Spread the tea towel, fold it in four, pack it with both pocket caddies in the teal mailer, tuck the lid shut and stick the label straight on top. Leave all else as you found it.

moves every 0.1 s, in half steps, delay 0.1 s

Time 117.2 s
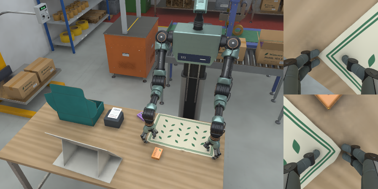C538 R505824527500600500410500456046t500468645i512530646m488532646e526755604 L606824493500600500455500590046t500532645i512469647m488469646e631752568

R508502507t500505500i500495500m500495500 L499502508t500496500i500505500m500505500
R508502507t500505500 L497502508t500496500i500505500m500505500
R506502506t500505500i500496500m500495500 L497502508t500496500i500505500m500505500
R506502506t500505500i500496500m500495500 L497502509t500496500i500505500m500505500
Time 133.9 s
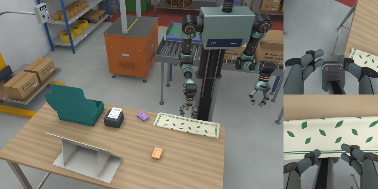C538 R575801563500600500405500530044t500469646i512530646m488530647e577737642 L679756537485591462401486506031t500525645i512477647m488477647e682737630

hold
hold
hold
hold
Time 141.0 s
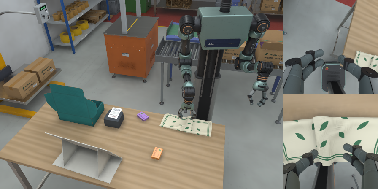C538 R574808563500600500405500531055t500463646i512535647m488535647e577737641 L677755537485591462401486506031t500525645i512477647m488477647e682738630

R499514502
R499514502
R499514502
R499512502
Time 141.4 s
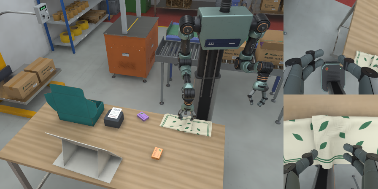C538 R574812563500600500405500531056t500463646i512535647m488536647e577737641 L677755537485591462401486506031t500525645i512477647m488477647e682738630

R501512503
R501512503
R501508503
hold
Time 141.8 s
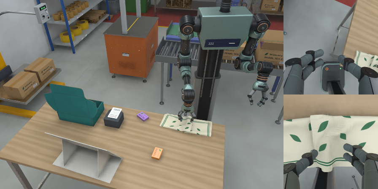C538 R574815563500600500405500531056t500463646i512535647m488536647e576737640 L677755537485591462401486506031t500525645i512477647m488477647e682738630

hold
hold
R478492509
R454488518
R430492527
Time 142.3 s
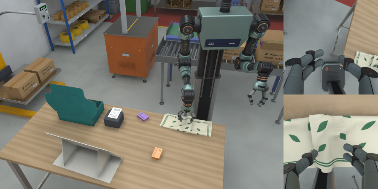C538 R572815564500600500405500531056t500463646i512535647m488536647e575737641 L677756537485591462401486506031t500525645i512477647m488477647e682738630

R415498533
R415506533
R430512525500502500500
R451516519
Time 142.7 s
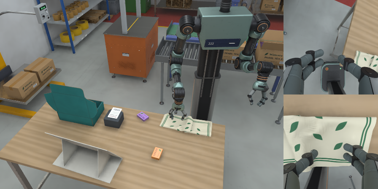C538 R556814569500600500405500531056t500463646i512536647m488536647e557735646 L677755537485591462401486506031t500525645i512477647m488477647e682738630

R470518513
R487522508
R494524504
R499526502
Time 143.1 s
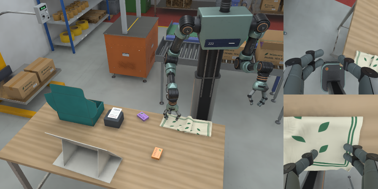C538 R548819572500600500405500531056t500463646i512536647m488536647e551733647 L677755537485591462401487506031t500525645i512477647m488477647e682738630

R499522502
R501512503
R502504501
hold
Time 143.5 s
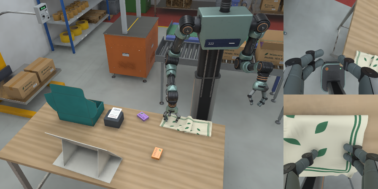C538 R548823572500600500405500531056t500463646i512536647m488536647e552734645 L677755537485591462401487506031t500525645i512477647m488477647e682738630

hold
hold
R482500504
R464502507
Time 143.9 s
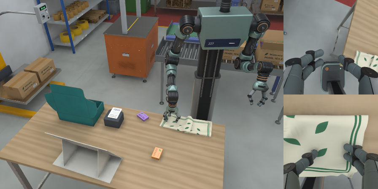C538 R548823572500600500405500532056t500463646i512536647m488536647e552734645 L677755537485591462401486506031t500525645i512477647m488477647e682738630

R453502509i500501500m500501500
R453502509500498500500
R453502509m500502500
R454502510m500503500
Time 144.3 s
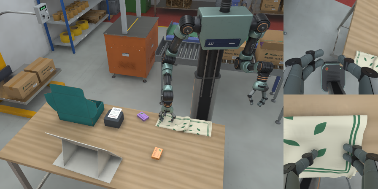C538 R537823574500600500405500531055t500463646i512535646m488534646e543731645 L677755537485591462401486506031t500525645i512477647m488477647e682738630

R454502510
R453502509i500503501
R453502509
R456500511i500504501m500503501
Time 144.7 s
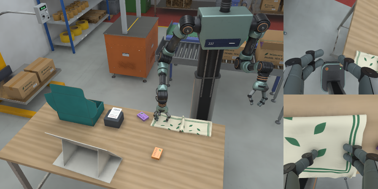C538 R528823575500600500405500531055t500463646i512535646m488535646e538728645 L677755537485591462401486506031t500525645i512477647m488477647e682738630

R467486510
R484472505
R509460499i500501500m500499500
R534452493i500498500
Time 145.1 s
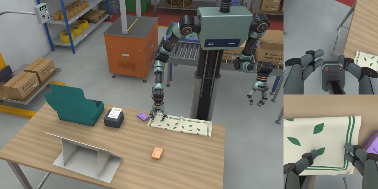C538 R523820576500600500405500531058t500463646i512538647m488538647e531725646 L676755537485591462401487506031t500525645i512477647m488477647e682738630

R566454484
R592458478
R609458471
R606460473
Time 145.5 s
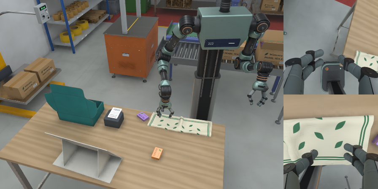C538 R541809571500600500405500531056t500463646i512536647m488537647e541729648 L676755537485591462401487506031t500525645i512477647m488477647e682738630

R599462474
R588466477
R566474484
R546482490
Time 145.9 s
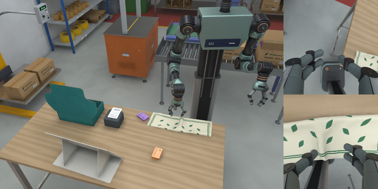C538 R560802566500600500405500531056t500463646i512536647m488537647e559735645 L677755537485591462401487506031t500525645i512477647m488477647e682738630

R522490497
hold
hold
hold
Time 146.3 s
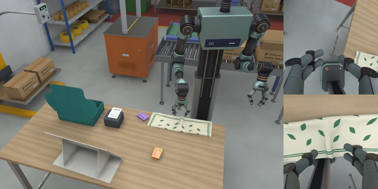C538 R562801565500600500405500531056t500463646i512536647m488537647e563736644 L677755537485591462401486506031t500525645i512477647m488477647e682738630

hold
hold
R502522501498498499500t500493500i500507500m500506500
R500548500498496499500
R499560502500496500500m500506500
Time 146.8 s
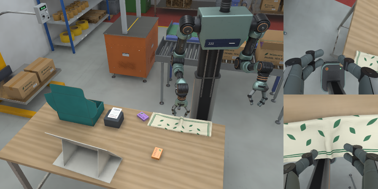C538 R562805565500600500405500530062t500460646i512539647m488539647e563736644 L677755537485591462401486506031t500525645i512477647m488477647e682738630

R500560500500496500500
R500548500
R500534500
R501528503
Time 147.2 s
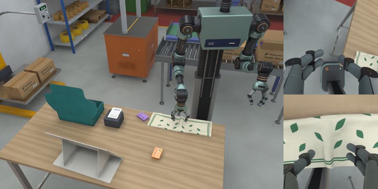C538 R562816565500600500404500528069t500456646i512543647m488543647e564737642 L677755537485591462401487506031t500525645i512477647m488477647e682738630

R501526503
R501524503
R501522503
R501514503
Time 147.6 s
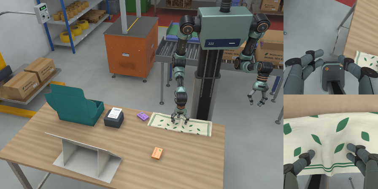C538 R562822565500600500404500528070t500456646i512543647m488543647e565737640 L677755537485591462401487506031t500525645i512477647m488477647e682738630

hold
hold
hold
R499502502t500504500i500496500m500496500
Rt500505500i500495500m500495500
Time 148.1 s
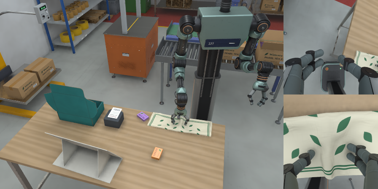C538 R562823565500600500404500528070t500456646i512543647m488543647e566737639 L677755537485591462401486506031t500525645i512477647m488477647e682738630

hold
Rt500505500i500495500m500495500
Rt500505500i500495500m500495500
Rt500505500i500495500m500495500
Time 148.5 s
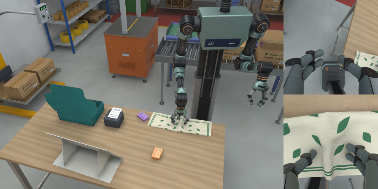C538 R562823565500600500404500528063t500461646i512540647m488540647e566737639 L677755537485591462401486506031t500525645i512477647m488477647e682738630

Rt500505500i500495500m500495500
Rt500505500i500495500m500495500
Rt500505500i500495500m500495500
Rt500506500i500495500m500495500
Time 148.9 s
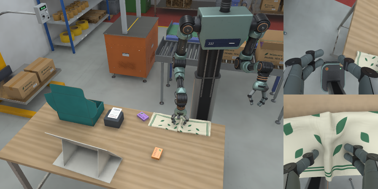C538 R562823565500600500404500528054t500465646i512536647m488536646e566737639 L677755537485591462401486506031t500525645i512477647m488477647e682738630

Rt500506500i500495500m500495500
Rt500506499i500495500m500495500
Rt500506499i500495500m500495500
Rt500506500i500495500m500495500
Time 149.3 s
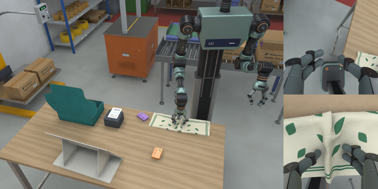C538 R562823565500600500404500528043t500472646i512532647m488532646e565737639 L677755537485591462401486506031t500525645i512477647m488477647e682738630

Rt500505500i500495500m500495500
Rt500505500i500495500m500495500
Rt500505500i500495500m500495500
Rt500505500i500495500m500495500
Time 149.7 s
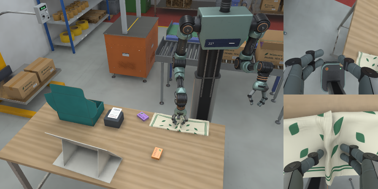C538 R562823565500600500404500528034t500477646i512528647m488528646e565737639 L677755537485591462401486506031t500525645i512477647m488477647e682738630

Rt500505500i500495500m500495500
Rt500505500i500495500m500495500
Rt500505500i500495500m500495500
Rt500505500i500495500m500496500
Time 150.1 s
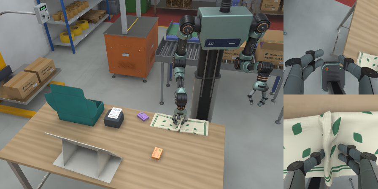C538 R562823565500600500404500528023t500482646i512523646m488523646e565737639 L677755537485591462401486506031t500525645i512477647m488477647e682738630

Rt500505500i500495500m500496500
Rt500505500i500495500m500496500
Rt500505500i500495500m500496500
Rt500505500i500495500m500496500
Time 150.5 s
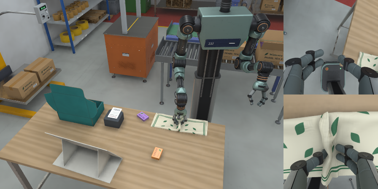C538 R562823565500600499404500528014t500487646i512518647m488518646e565737639 L677755537485591462401486506031t500525645i512477647m488477647e682738630

Rt500506500i500495500m500495500
Rt500506500i500495500
Rt500501499i500495500m500495500
Ri500494500m500495500
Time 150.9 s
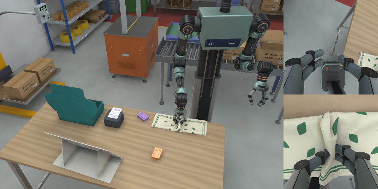C538 R563823565501600499404501528004t500492646i512513647m488513647e565737639 L677755537485591462401486506031t500525645i512477647m488477647e682738630

Ri500494499m500495500
Ri500494500m500495500
Ri500494500m500495500
Rt500501500i500497500m500494500
